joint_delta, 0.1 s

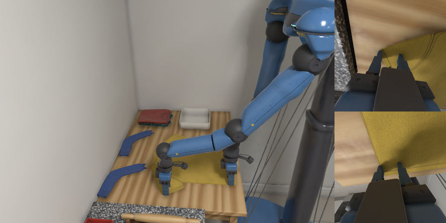R joints -57 10 76 3 -89 57, 291 131 15, -6 0 -100, 0 -100 0, 40. L joints 0 31 45 0 -76 -1, 596 217 14, 0 0 -100, -1 -100 0, 43. Torso joints 760. Base. Camera 443 1123 937, 13 -87 -48, -99 -12 -5

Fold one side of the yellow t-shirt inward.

R501500495502503498499 L500502492501505499500 B500500500
